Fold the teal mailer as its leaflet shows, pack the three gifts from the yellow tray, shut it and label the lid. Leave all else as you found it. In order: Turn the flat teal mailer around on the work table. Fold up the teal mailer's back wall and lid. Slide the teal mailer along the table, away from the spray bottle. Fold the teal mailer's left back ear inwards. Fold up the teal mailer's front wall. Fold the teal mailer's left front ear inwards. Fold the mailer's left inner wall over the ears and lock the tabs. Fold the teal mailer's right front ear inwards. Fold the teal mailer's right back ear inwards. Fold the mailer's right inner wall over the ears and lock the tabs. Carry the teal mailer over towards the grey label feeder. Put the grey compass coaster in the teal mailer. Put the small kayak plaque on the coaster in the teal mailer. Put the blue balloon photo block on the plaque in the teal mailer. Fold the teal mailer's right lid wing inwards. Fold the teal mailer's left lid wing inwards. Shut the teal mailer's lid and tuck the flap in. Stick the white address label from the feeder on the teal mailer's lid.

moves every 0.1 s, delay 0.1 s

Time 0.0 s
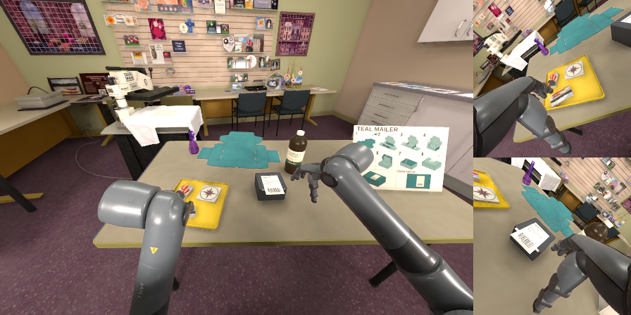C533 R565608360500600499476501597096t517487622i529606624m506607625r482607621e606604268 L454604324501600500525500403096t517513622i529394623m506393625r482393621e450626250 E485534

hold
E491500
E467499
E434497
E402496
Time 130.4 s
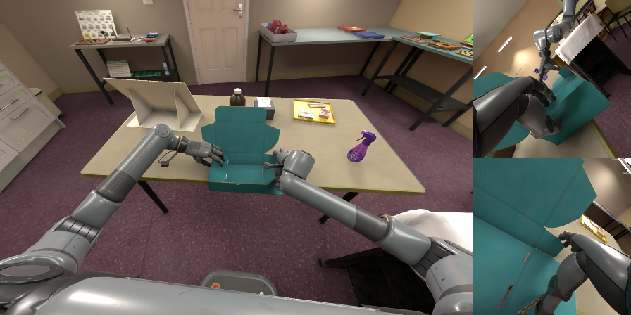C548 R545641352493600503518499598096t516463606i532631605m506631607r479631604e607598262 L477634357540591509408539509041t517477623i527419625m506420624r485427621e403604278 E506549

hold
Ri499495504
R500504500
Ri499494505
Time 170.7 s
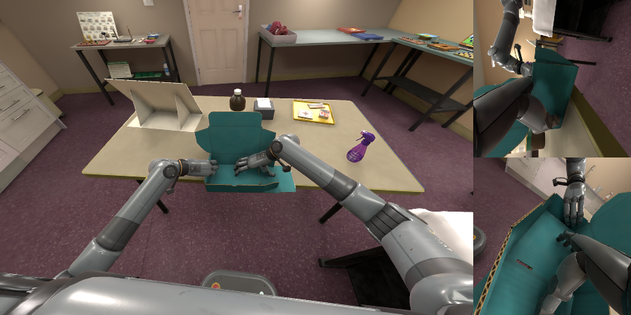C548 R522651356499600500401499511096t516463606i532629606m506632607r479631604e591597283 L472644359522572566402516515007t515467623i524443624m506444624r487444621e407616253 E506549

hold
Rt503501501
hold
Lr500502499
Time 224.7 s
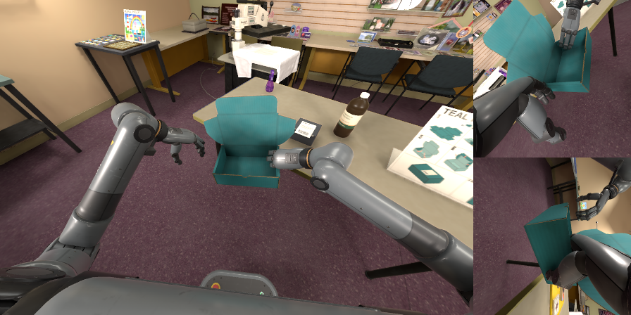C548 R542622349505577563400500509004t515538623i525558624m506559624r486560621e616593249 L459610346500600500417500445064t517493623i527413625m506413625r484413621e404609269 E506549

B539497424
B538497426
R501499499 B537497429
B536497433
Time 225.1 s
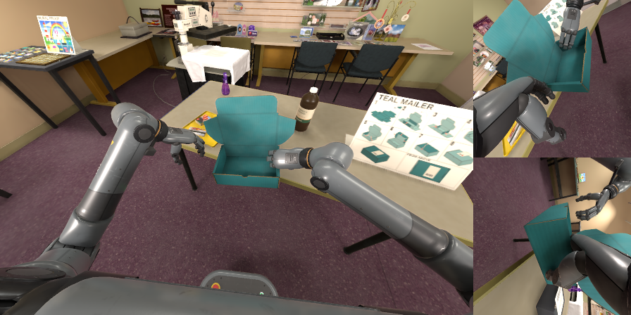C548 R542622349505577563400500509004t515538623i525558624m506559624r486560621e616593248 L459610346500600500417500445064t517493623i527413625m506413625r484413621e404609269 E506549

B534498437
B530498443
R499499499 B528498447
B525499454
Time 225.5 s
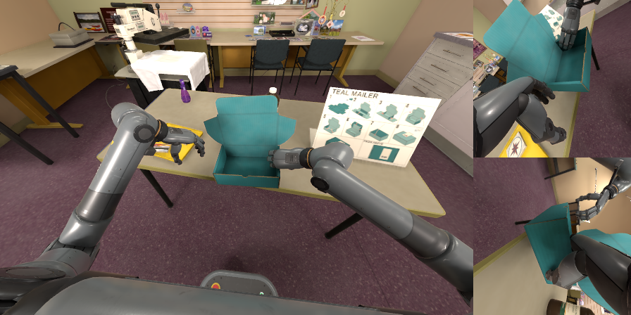C548 R542622349505577563400500509004t515538623i525558624m506559624r486560621e616592248 L459610346500600500417500445064t517493623i527413625m506413625r484413621e404609268 E506549

B522499462
B518499467
Rt504523490i499487495 L499499499 B515499471
R499499499 L499499498 B511499479
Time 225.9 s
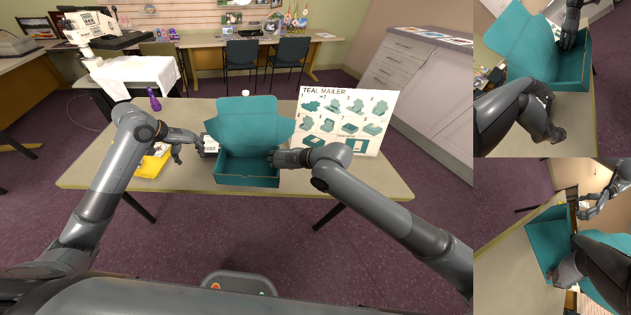C548 R542622349505577563400500509004t515538623i525558624m506559624r486560621e616592248 L459610346500600500417500445064t517493623i527413625m506413625r484413621e404609268 E506549

B507500486
L498500499 B504500493
hold
R499499500
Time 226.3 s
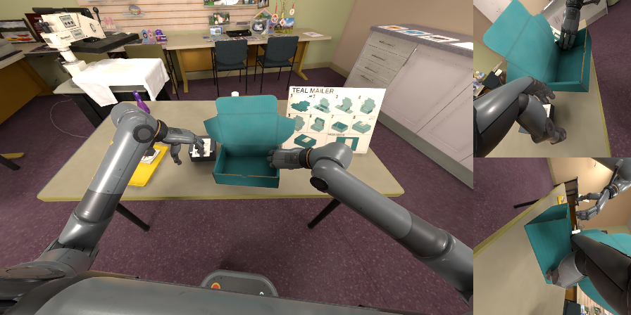C548 R542622349505577563400500509004t515538622i525558624m506559624r486560621e615593249 L458610346500600500417500445064t517493623i527413625m506413625r484413621e403609268 E506549

hold
hold
hold
hold
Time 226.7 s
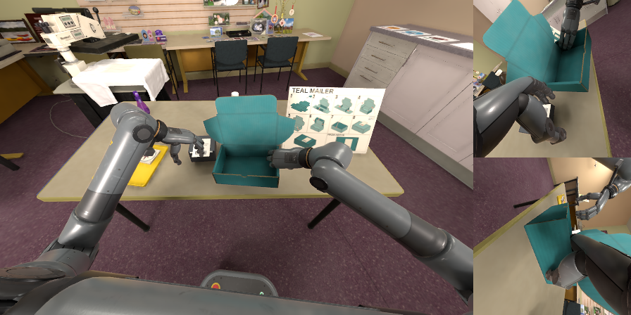C548 R542622350505577563400500509004t515538622i525558624m506559624r486560621e615593249 L458610346500600500417500445064t517493623i527413625m506413625r484413621e403609269 E506549

hold
hold
hold
R510507506501500501500
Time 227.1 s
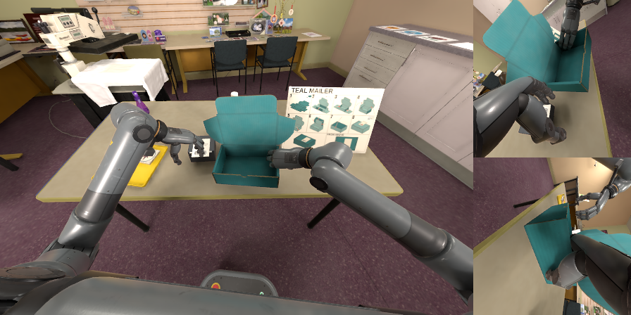C548 R542622350505577563400500509004t515538622i525558624m506559624r486560621e615593249 L458610346500600500417500445064t517493623i527413625m506413625r484413621e403609269 E506549

R519515512501500502500
R517521512
R511524508501500501500
R505525503
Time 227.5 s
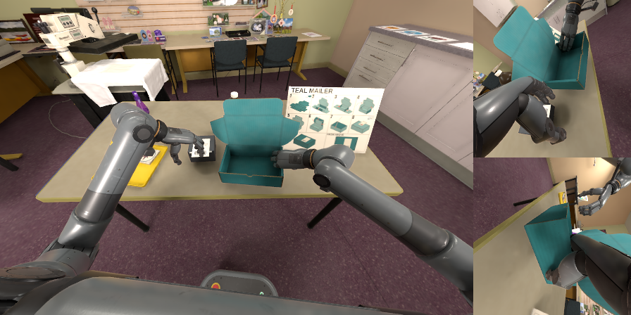C548 R547628354504577564400498509004t515538622i525558624m506559624r486560621e616592248 L458610346500600500417500445064t517493623i527413625m506413625r484413621e403609269 E506549

R501524501500500501500
R500521500
R500519499
R500516500
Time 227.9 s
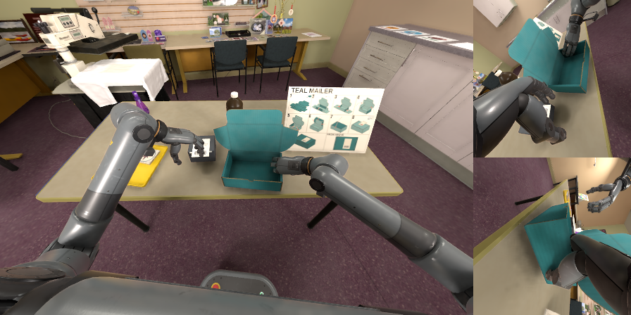C548 R549638354503577564400497508004t516539622i525558624m506559624r486560621e614595247 L458610346500600500417500445064t517493623i527413625m506413625r484413621e403609269 E506549

R500514500
R500509499
Rt503520492i499488495m500495498r500498499
R500502499500500499500t503522491i499487495
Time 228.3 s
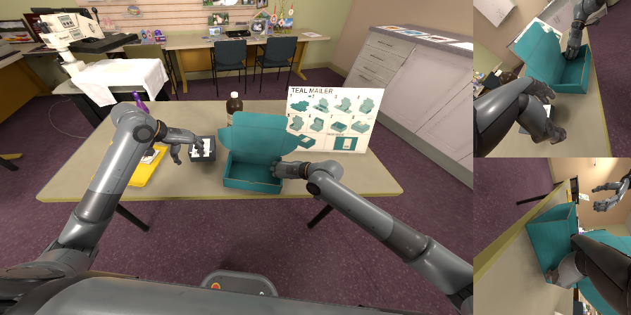C548 R549644355503576564400497509004t516538623i525559624m506559624r486558620e613597247 L458610346500600500417500445064t517493623i527413625m506413625r484413621e403609269 E506549

Rt503523490m500494498
hold
Rt503518493i499489496m500496498
R499501498499501500500t501506498i500496499m500499499r500499500
R499500497500502500500t500499500i500501500m500501500r500501500
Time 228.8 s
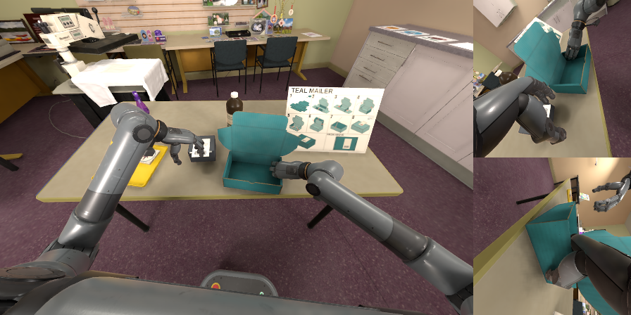C548 R549644355503576565400497509004t516538623i525559624m506559624r486559620e613597247 L458610346500600500417500445064t517493623i527413625m506413625r484413621e403609269 E506549

R499500496500503500500t500499500i500501500m500501500r500502500
R498499496500503500500t500499500i500502500m500502500r500502500
R498498497500503500500t500498500i500502500m500503500r500503500
R498494496499503499500t500493500i501506500m500506500r499506500
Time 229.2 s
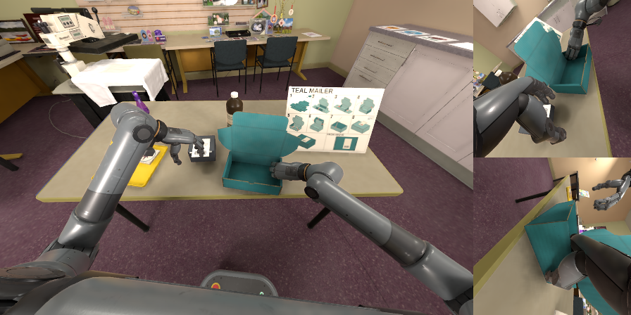C548 R548644353506577564401497513008t516536623i525561624m506560624r486560620e612599245 L458610346500600500417500445064t517493623i527413625m506413625r484413621e403609269 E506549

R497478490492502499500t501485500i501512500m500511500r499510500
R497462485485502500500t501483500i501514500m500514500r499510501
R498457483482502501500t501488500i501510500m500510500r499510501e511479516
R499461484481502502500
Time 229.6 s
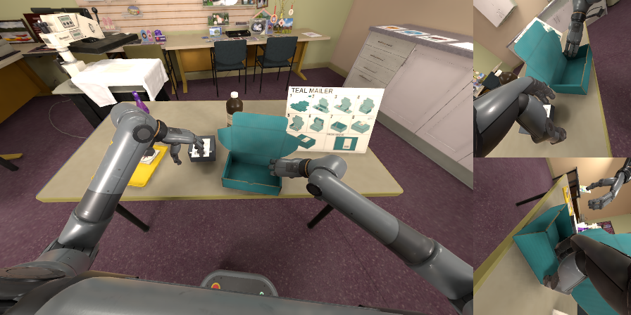C548 R547635349508583555401499517031t516524623i526571624m506571624r485569621e614596246 L458610346500600500417500445064t517493623i527413625m506413625r484413621e403609269 E506549

R504467486482505504500
R509473489483508505500
R513480492485511505500r500501500
R515485494487513505500m500500501
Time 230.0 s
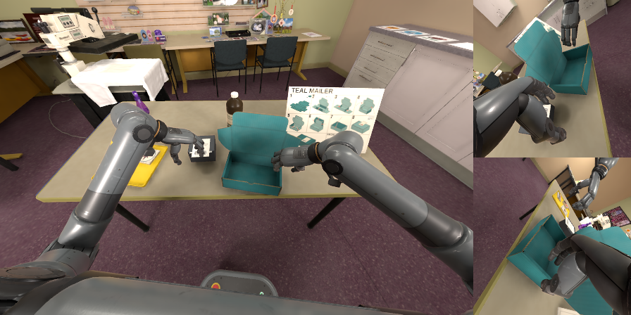C548 R548621342507595530403499524042t517518623i526576624m506576624r485575621e617588251 L458610346500600500417500445064t517493623i527413625m506413625r484413621e403609268 E506549

R516488495488514505500
R517489496488514505500
R518489496488514504500
R516490496489513504500
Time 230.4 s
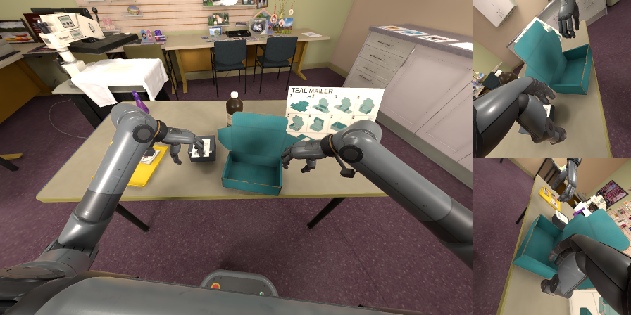C548 R555615339503599511410498544042t517518623i526576624m506576625r485576621e620585250 L458610346500600500417500445064t517493623i527413625m506413625r484413621e403609269 E506549

R510494498493508502500
hold
R500500500500501500500
hold
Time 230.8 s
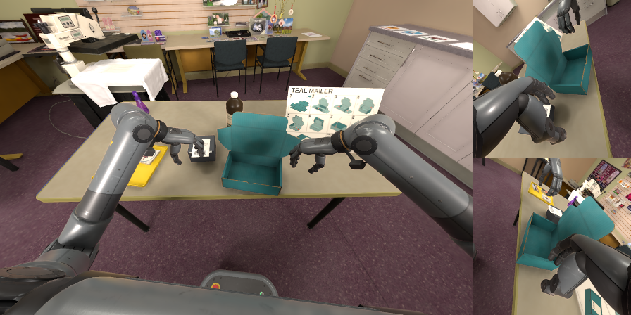C548 R560612337500600500417500555042t517518623i526576624m506576625r485576621e621583249 L458610346500600500417500445064t517493623i527413625m506413625r484413621e403609269 E506549

hold
hold
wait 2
R500499498
hold
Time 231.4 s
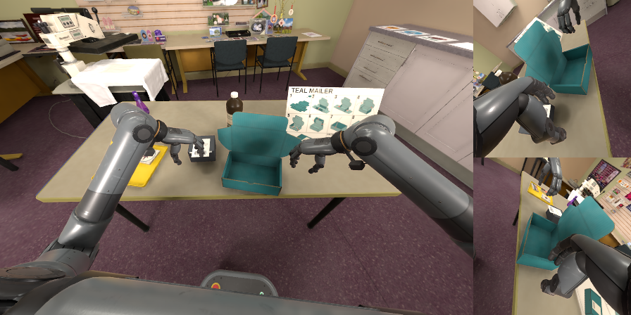C548 R560612337500600500417500556042t517518623i526576624m506576625r485576621e621583249 L458610346500600500417500445064t517493623i527413625m506413625r484413621e403609269 E506549

hold
hold
Lt500501501i500499500
Lt499509500i501489498m500494499r500498499
Lt500522497i502478494m500485497r499488498
